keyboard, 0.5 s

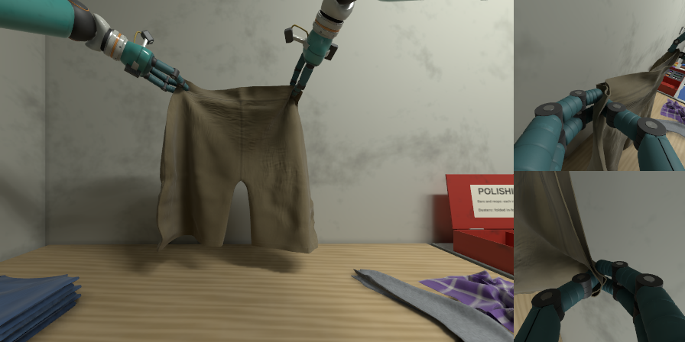R 112 -236 531, -25 51 82, 16 -82 55, 0, tips 0 -6 146, 12 4 146, -12 5 148. L -213 -242 531, 70 30 64, 67 0 -74, 0, tips 0 6 146, 12 -4 146, -12 -5 148. Base. Head 0 0. Camera 1111, 0 0 100, 100 0 0

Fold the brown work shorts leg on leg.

-
